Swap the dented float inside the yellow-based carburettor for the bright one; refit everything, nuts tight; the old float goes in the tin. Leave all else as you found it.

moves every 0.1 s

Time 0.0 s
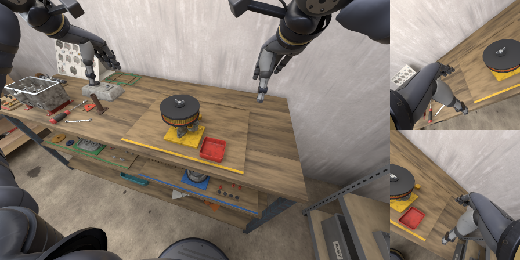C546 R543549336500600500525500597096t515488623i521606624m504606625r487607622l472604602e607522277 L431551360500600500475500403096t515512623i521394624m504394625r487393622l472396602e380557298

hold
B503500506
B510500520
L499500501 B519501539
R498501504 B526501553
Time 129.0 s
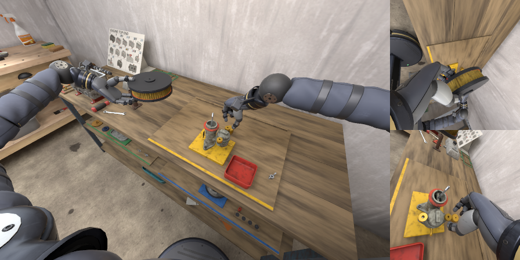C546 R535597352500600500452500588019t515523624i515570625m506544574r490540566l478539559e610541281 L443572377598483509483401498042t515481624i521424625m504424625r487425622l472428609e377565293

R497515500
R498517499
R500514499e497503503 Lm500508499
R500508499e499500501
R500502499500499500500
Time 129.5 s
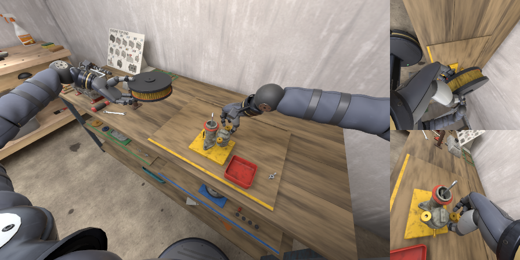C546 R534604352500600500452500588019t515523624i515570625m506544574r490540566l478539559e609543283 L443572377598483509483401498042t515481624i521424625m504424625r487425622l472428609e377565292

hold
hold
hold
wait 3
Rt500505500i500496500
hold
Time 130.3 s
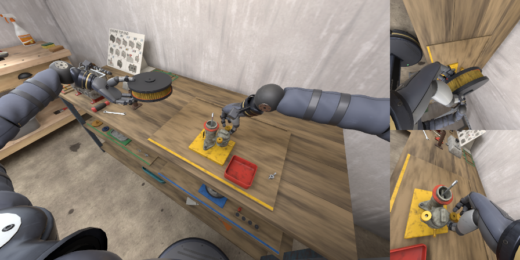C546 R534605352500600500451500587015t515526624i515568625m506544574r490540566l478539559e609544283 L443573377598483509483401498042t515481624i521424625m504424626r487425622l472428609e377565293

Ri500496500 Lm500509498
Rt500504500i500496500
R500499500t500504500i500496500
Rt500504500i500496500
Rt500502500i500501500
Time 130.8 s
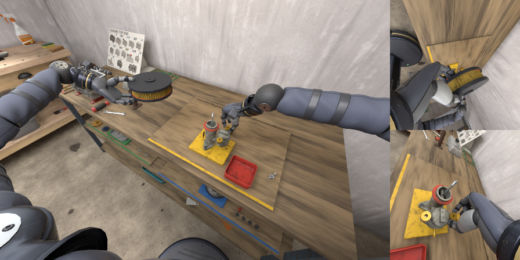C546 R534604352500600500451500587009t515530625i515564626m506544574r490540566l478539559e609544283 L443573377598483509483401498042t515481624i521424625m504424625r487425622l472428609e377565293

Rt500504499i500495499m500500499r500500499
Rt501509497i501490497m500500497r500500497l501501498
Rt501512496i502486496
Ri502488496m500500497r500500497l501501497
Rt501512497i502487496m500500497r500500497
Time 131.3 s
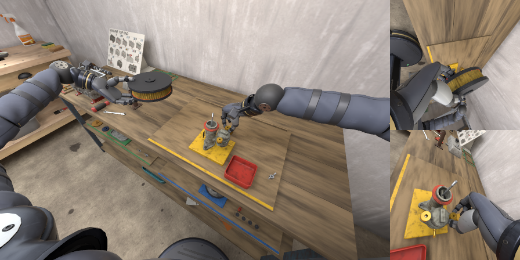C546 R534604352500600500451500587007t515531624i515562625m507544571r490540563l479540556e609544283 L443573377598483509483401498042t515481624i521424625m504424625r487425622l472428609e377565292

Rt500508498i501491498m500500497l500500498
Rt501505499i501495499m500500497r500500497l500500498
Rm500500497l500500498
Rm500500497r499501498l500501498
Rt500506499
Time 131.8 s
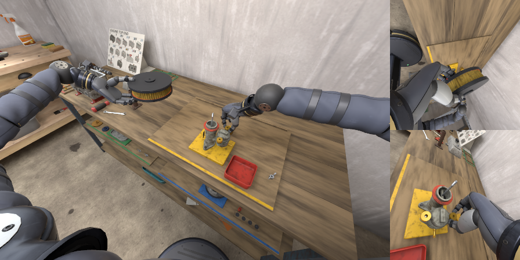C546 R534604352500600500451500587008t515530624i516563626m507544566r490541559l479541553e609544283 L443573377598483509483401498042t515481624i521424625m504424625r487425622l472428609e377565293

hold
Ll500501500
R500500499500499500500
R501500499500494500500
R501499499500486500500
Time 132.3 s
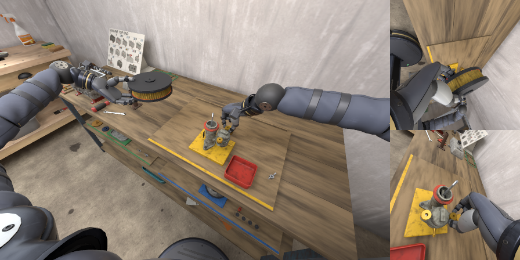C546 R534604352500600500446500584008t515531624i516563626m507544566r490541559l478541553e610544283 L443573377598483509483401498042t515481624i521424625m504424625r487425622l472428609e377565293

R500500500500478500500
R500500500500474500500
R500499499500475500500t501506498i501493498r500501500
R500499499500478500500t501507498i501492498r500501499
R500496499500485500500t501505498i500494498
